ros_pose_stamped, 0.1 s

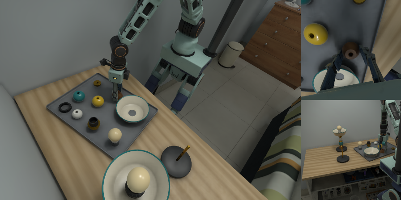R 458 -110 38, 1 -1 -100, -89 -46 0, 55. Camera 859 290 667, -59 -29 -75, -60 78 17
pose: {position: {x: 0.4578, y: -0.1103, z: 0.0377}, orientation: {x: 0.853, y: -0.521, z: 0.006, w: 0.003}}
gripper: {position: 0.0548}

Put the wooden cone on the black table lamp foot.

pose: {position: {x: 0.4578, y: -0.1088, z: 0.0694}, orientation: {x: 0.853, y: -0.521, z: 0.006, w: 0.003}}
gripper: {position: 0.0466}
